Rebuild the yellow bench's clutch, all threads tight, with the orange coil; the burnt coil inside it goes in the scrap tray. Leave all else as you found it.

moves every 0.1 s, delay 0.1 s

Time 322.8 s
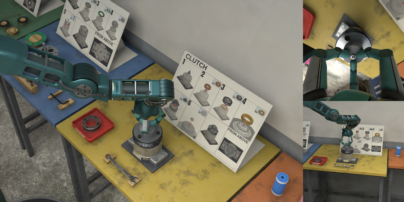C547 R493804501500600500577500436019t500482636i515509636m485509636e444728483

R500500500
hold
hold
R500500500500501500500t500502500i499499500m501499500
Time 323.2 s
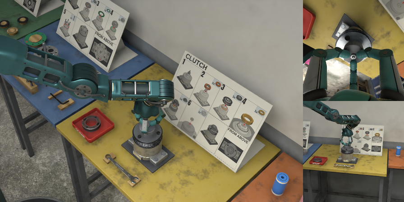C547 R493804501500600500576500436019t500482636i515509636m485509636e444728483

R500500500500503499500t500505500i496498500m504498500
R500500500500504499500
R499500499500507500500t500504500i496498500m504498500
R500500499500525500500t500504500i496498500m504498500
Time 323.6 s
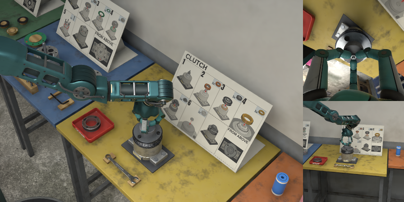C547 R493804501501600500574500433012t500486636i512507636m487507636e442730483

R500501500500544500500t500499500i499500500m501500500
R500501500500554500500t500502498i496498497m504498497
R500501500500556500500t500505495i492496493m508496493
R500501500501557500500t500508495i490494492m510494492
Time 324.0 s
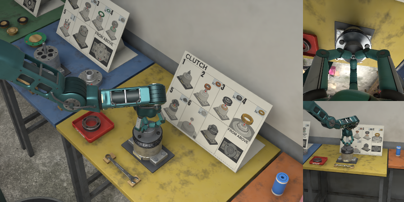C547 R493804501500600499530499405010t500486637i511506637m488507637e433741480

R500500500501556499500m509495493
R500500501500556499500
R500500501500556499500t500506496
R500500501500556499500
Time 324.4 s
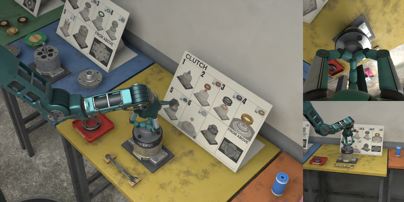C547 R493804501500600500451499413008t500487636i510506636m489506636e419752480

R500500501500552499500
R500500501500533499500
hold
R500500501500502500500
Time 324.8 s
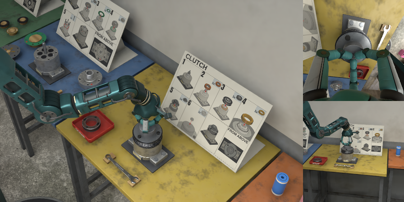C547 R493804501501600500407501464008t500488636i510506636m489506636e412756482

hold
hold
R500500501500498500500t500504497i493496495m507496495
R500500500500497501500t500502499i498498498m502499498
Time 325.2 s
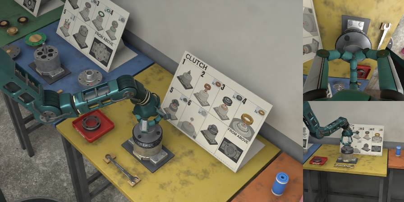C547 R493804501501600500406501466008t500488635i510506636m489506636e412756483

R500500500500496501500t500499500i501500500m499500500
R500500500500493500500t500498500i501501500m499501500
R500500500499475500500t500498500i502501500m498501500
R500501500499456500500t500497500i502501500m498501500
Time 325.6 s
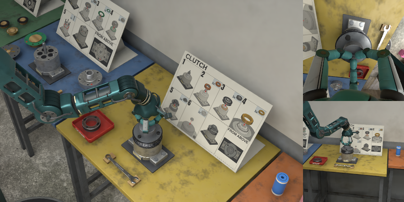C547 R493804501500600500408500460010t500486636i512507636m488507636e412756482

R500500500500446500500t500497500i502501500m497502500
R501500500501444501500i502501500m498501500
R502499500501444500500t500499500
R501500500500444500500
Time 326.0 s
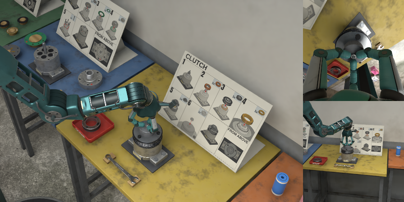C547 R493804501500600499457499410016t500483636i514508636m486508636e420752480

R500500500500444500500i501501500
R501499500500444501500
R501499500500446501500
R501499500500449500500
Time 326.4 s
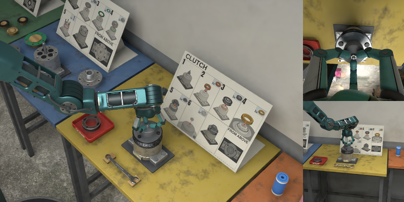C547 R493805501501600500537499407017t500483636i515509636m486508636e434741480

R500499500500466500500t500500501m499501501
R499499501500486501500
hold
hold
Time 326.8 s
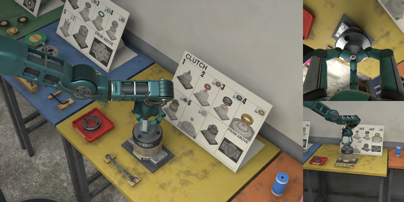C547 R493804501500600500577500436018t500483636i515509636m485509636e443729483

R500500499500502500500t500502500i498499500m502499500
R500500500500503500500t500505500i496498500m504497500
R500501500500504500500t500505500
R500500500500507500500t500505500i496498500m505497500
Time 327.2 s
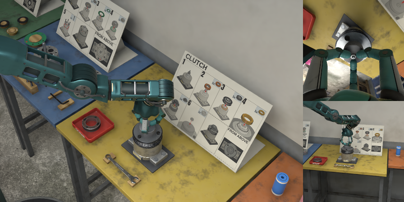C547 R493804501500600500575500434015t500485637i514508636m486508637e443729483

R500500500500525499500t500500499i496498500m501500500
R500501499500543499500t500499499i498499500
R500501499500553500500t500505496i495497496m507496494
R500501500500555500500t500510494i489494491m513492490
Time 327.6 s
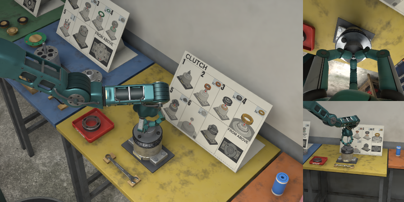C547 R493804501501600499549499413010t500486637i511506637m488507637e436738480

R499501500500556500500t500514491i485491486m517490486
R499501500501555499500
R500501500501555499500
R500501500500556499500
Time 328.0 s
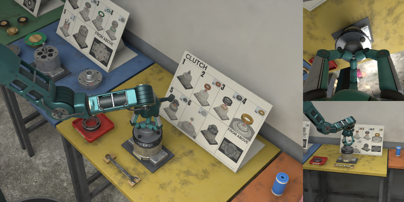C547 R493804501500600499472499404008t500488636i511506636m489506636e423750479

R500501500500555500500
R500501500500551499500
R500500500500533499500
hold
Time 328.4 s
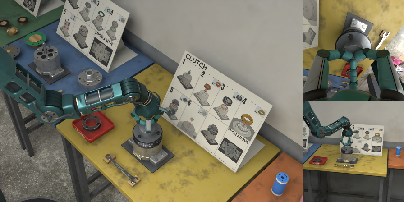C547 R493804501500600500413500452008t500488636i511506636m489506637e414756482

R500501500499503500500
hold
hold
R500501500500500500500t500509493i487492489m513492489
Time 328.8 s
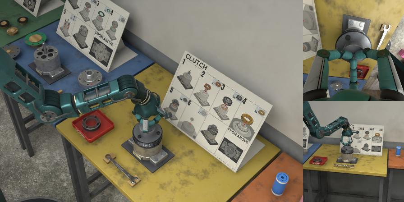C547 R493804501500600500408500462009t500488637i511507636m489506637e413756482

R500501500500499500500t500503498i495497497m505497497
Rt500499500i501500500m499500500
Rt500498500
Rt500498500i502501500m498501500
Rt500497500i503502500m497501500
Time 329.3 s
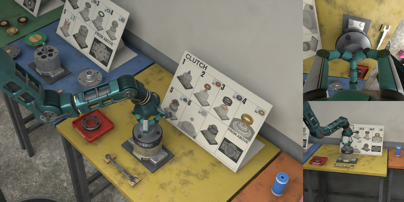C547 R493804501500600500408500461010t500487637i512507636m488507637e413756482

Rt500494500i505503500m495503500
Rt500495500
Rt500497500i502501500
R500498500t500499500i501501500m498501500
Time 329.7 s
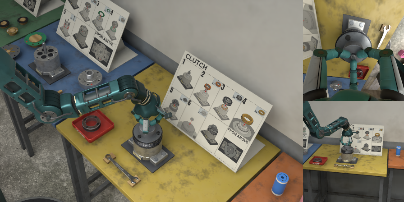C547 R493804501500600500408500461020t500481637i516509636m484509637e413756482

R500489500500499500500t500494500i506503500m494503500
R499480498500498500500t500491500i508505500m492505500
R491480491500497500500
R481486483500495501500
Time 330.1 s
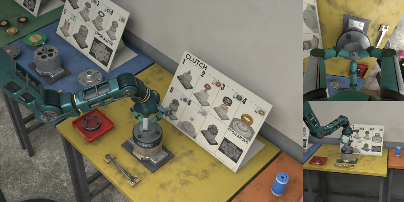C547 R493800501500600500408500460031t500476637i520512636m479512637e413756482

R471494473500493501500
R465498467500492500500
R462500464500492500500
R463502465500492501500
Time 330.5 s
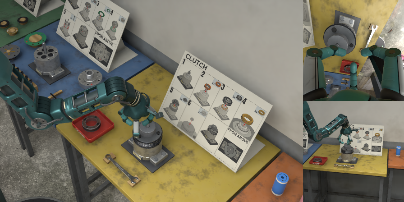C547 R482796491501600500412500452040t500471637i525514636m475514637e404760477

R470512470500492501500
R478524476500492501500
R487537484500492501500
R494547490500492501500
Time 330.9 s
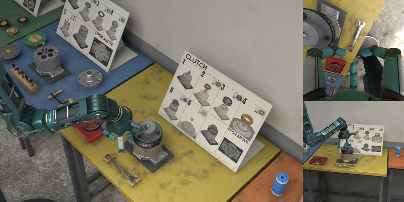C547 R469801478500600500419501442041t500471637i525514636m475514637e392764473

R497551494499492500500
R498549496499493500500
R500545498
R503539500
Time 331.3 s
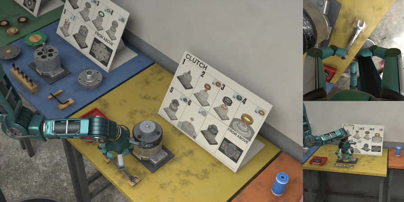C547 R467821475499600500426499433041t500472637i525514636m475514637e389765473

R502528501
R501516501
R501506501
hold
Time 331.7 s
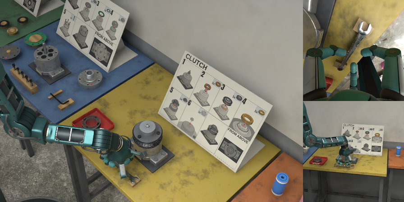C547 R468834475499600500426499432041t500472637i525514636m475514637e391764473

hold
hold
R501506500501499500500
R501511500
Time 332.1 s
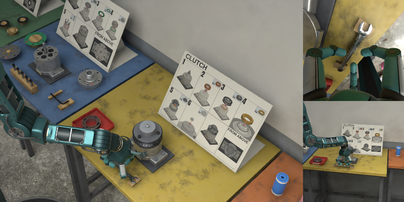C547 R468834475500600500427500432041t500471637i525514636m475514637e391764473

R502513501500498499500
R502512501500498499500
R501508501
R500504500
